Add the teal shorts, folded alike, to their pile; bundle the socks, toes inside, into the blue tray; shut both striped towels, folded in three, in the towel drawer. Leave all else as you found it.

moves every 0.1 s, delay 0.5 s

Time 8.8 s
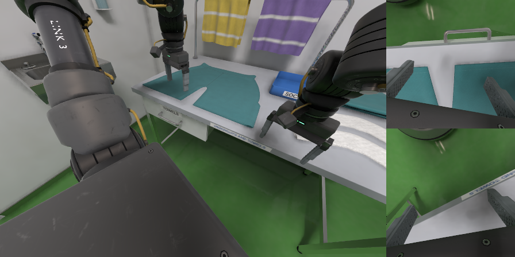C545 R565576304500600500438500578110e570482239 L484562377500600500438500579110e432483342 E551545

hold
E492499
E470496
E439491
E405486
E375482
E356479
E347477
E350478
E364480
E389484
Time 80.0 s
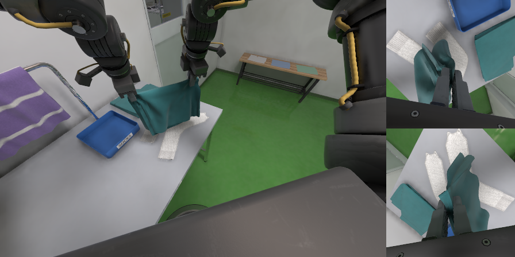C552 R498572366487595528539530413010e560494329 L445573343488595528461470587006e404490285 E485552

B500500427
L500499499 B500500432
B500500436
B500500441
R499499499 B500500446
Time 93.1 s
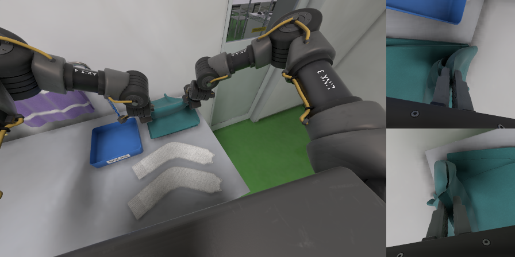C552 R493614386475574562528567431010e563527342 L440614364475575562472433569006e411524307 E485552

R505526487502500500500e507530502 L505527486e514524505
R504522489 L504522489e510520504
R503517492 L503516492501500500500e508515503
R502508496 L502508496
hold
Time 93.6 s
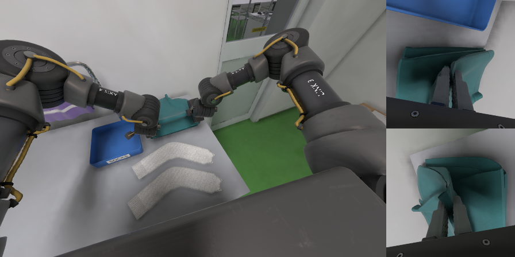C552 R496627378473572564527570434010e565537344 L443627356474572564473431567006e418533310 E485552

hold
hold
hold
R501498497500499501500 L500499497499499501500
R501496494501499501500 L500497494500499501500
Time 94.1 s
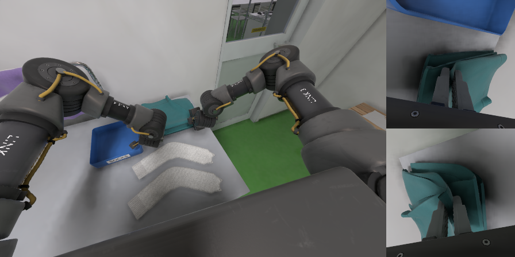C552 R498636374473570566527571435010e566547344 L445636353473570566473429565006e423541312 E485552

R502497492502500502500 L502498492501499501500
R503499492502500501500 L503500491501500501500
L502501494501500501500
R501500498
hold
hold
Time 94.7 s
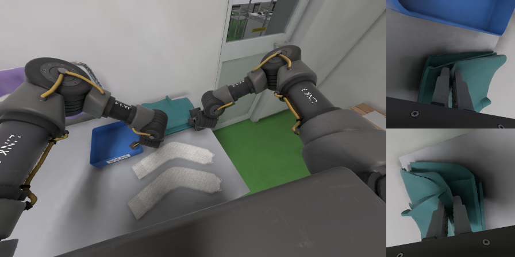C552 R498635373472570566527571435010e568547344 L445635351473570566473429565006e424541312 E485552

L500500499
R500499499500500500520 L501499499500500500524
R501497499 L501497498e506493500
R501495499501501500500 L501496498e507492500
Le505494500
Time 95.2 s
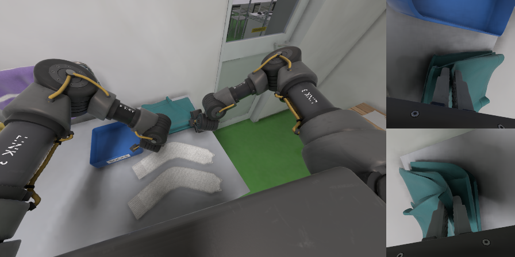C552 R499635371472569567526573437010e568548344 L446635349472568567474427563006e427542312 E485552

hold
R499499501500500500500
hold
R500500500
hold
hold
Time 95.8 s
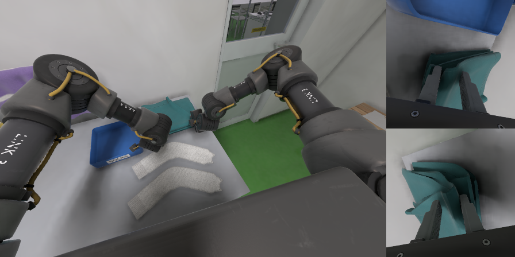C552 R499634371472568568526573437030e568547344 L446634349472568568474427563029e429539312 E485552

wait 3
R502496495 L502498494
R504492490500500500503 L504494489499501499503
R506486485499500500500 L506487484e514484499
R508483482498500499507 L507482482499500499504e521474497
R509480480497500499500 L508480480498500499500e520471496
R509480480496500498503 L509480480496500499503e515468494
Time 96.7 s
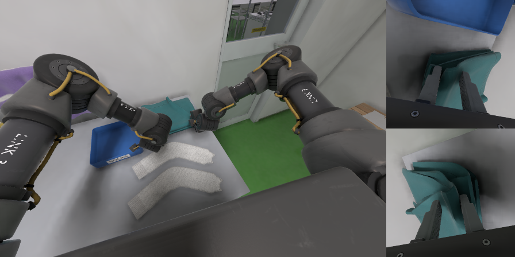C552 R499634370472568568526573437030e568547344 L446634349472568567474427563030e429539312 E485552

R507478482495500498500 L508478482494500498500
R506479483494500497504 L507478483493499498505
R506478485490500495500 L505478485490499496500
R506478485486500493504 L505478486487500494504
R506477487484500493500 L505477488484500493500
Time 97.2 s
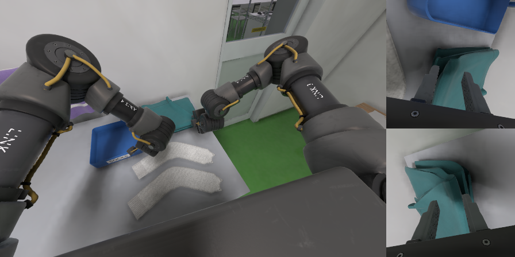C552 R503625362473571565527571435040e566539344 L449626340474571566473429566039e436528311 E485552

R505478488484500493500 L505478489484500493500
R504481492487500494500 L504481492487500494500
R502486494490500496500 L503486495490500496500
R501492497 L502493498
R500497499498500499503 L501497499498500499500
